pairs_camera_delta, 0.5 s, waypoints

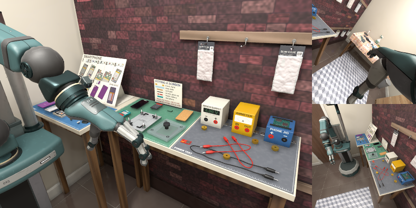R -83 109 439, 18 92 36, 87 2 -49, 96, tips 15 -30 112, 21 122 113, 4 123 115. Base. Camera 533, -4 -91 -42

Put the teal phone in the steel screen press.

position x=+79 y=-56 z=+76 rotation rx=-4.7 ry=-5.5 rz=-15.1 thumb thumb_x=+0 thumb_y=+1 thumb_z=+0 index index_x=+0 index_y=-1 index_z=+1 middle middle_x=+0 middle_y=-1 middle_z=+2 | base forward=+0 left=+0 turn_left=+0.0
